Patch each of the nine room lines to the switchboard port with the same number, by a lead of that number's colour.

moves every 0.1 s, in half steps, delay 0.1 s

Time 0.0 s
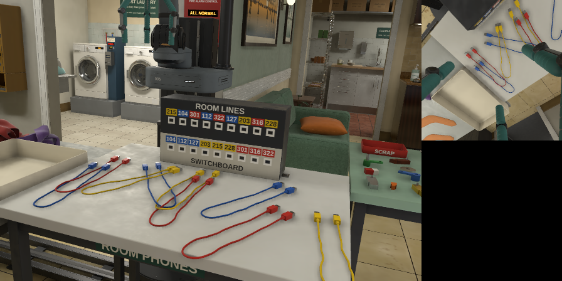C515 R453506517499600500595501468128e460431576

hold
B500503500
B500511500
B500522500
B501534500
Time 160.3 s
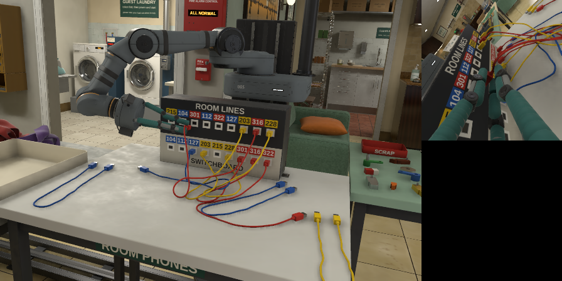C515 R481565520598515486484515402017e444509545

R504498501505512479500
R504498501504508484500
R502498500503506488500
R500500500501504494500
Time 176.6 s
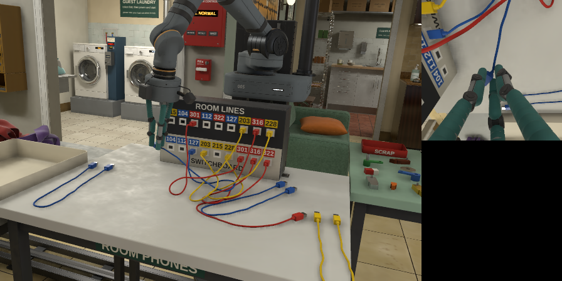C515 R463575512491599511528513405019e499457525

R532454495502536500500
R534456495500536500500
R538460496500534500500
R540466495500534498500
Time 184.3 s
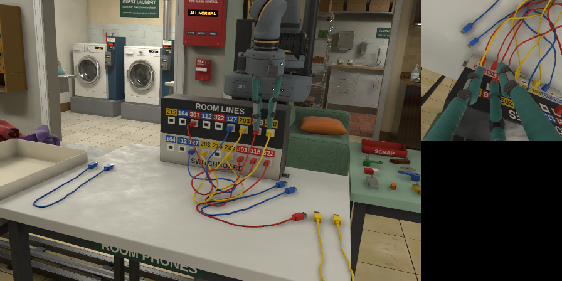C515 R540555498505599512428512432030e552442529

R544540485501528496500
R527546492500524498500
R513552495500522498500
R507556497500522498500
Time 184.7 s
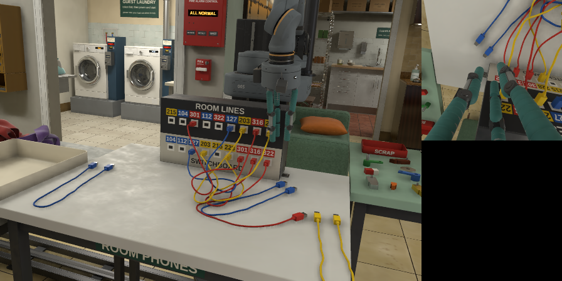C515 R549565495509599512416514448030e553448523

R502556498500520498500
R500556500500516498500
R500554500500514498500
R500554502500512500500
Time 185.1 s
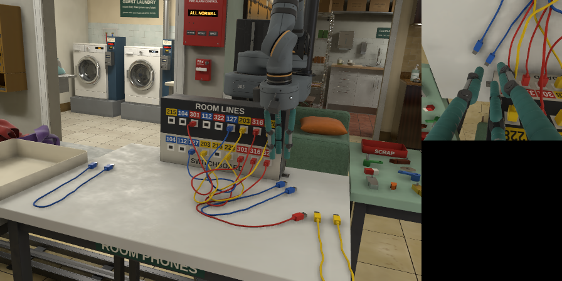C515 R549576495512599512410516459030e551454518

R498544500
R500532500500502500500
R500516500
hold
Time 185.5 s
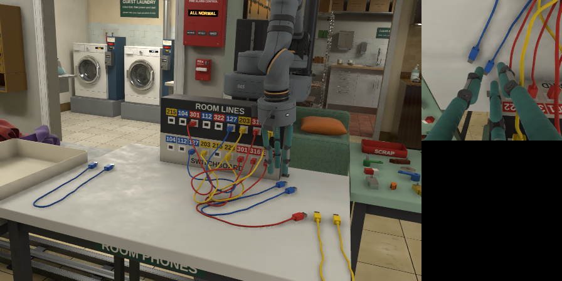C515 R549586495513598512408517465030e549461512

hold
R500500500
R500502500
R500510500502502502500
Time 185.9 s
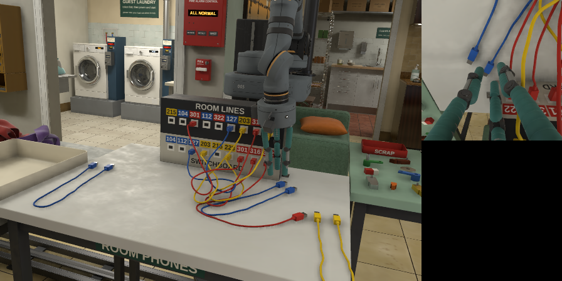C515 R549586495513598512408517465030e549461512

R500518500503504505500
R502524500505504505500
R502524502505504505500
R500522500503502503500
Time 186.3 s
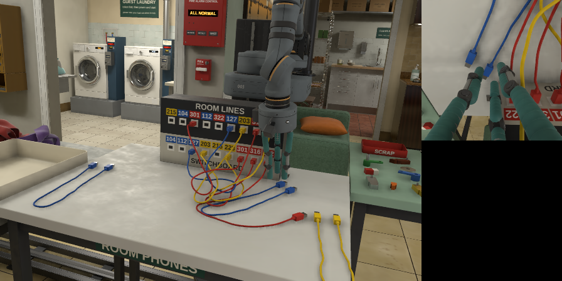C515 R549590495510598515407515468030e550465509

R500520500
R500516500
R498514500
R500512500
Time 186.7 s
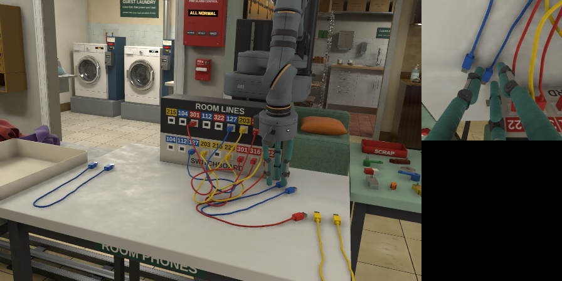C515 R549594496510598516406514468030e550468508

R500508500
R500504500
R500500500500500500480
R500500500500496500500
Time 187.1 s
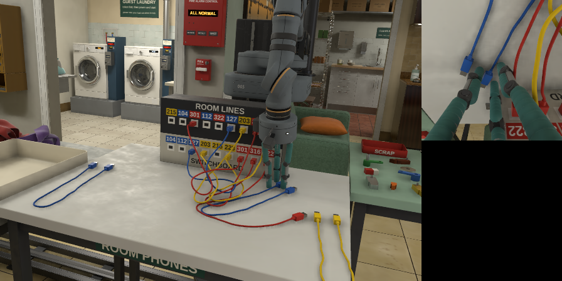C515 R549596495510598515406514468030e549469507

R500500498500494500500
hold
R500500500500498500500
hold
